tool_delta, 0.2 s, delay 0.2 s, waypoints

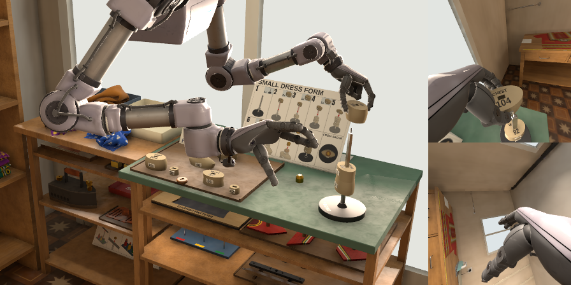R 176 495 1112, 62 32 -72, 69 -65 31, 96, tips 15 -12 123, 26 105 124, 5 106 125, -16 106 122, -40 102 103. L 443 552 1653, 5 90 -44, -99 0 -11, 52, tips 15 -13 124, 23 -79 125, 5 -80 125, -12 -43 55, -28 -40 51. Base. Camera 896, 1 38 93, 100 -2 0

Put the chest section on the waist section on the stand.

R500500500501500500500i500500500r500500500 L513518519500500500486t502470494i499515497m500516496r500501501l500500500 B500500501
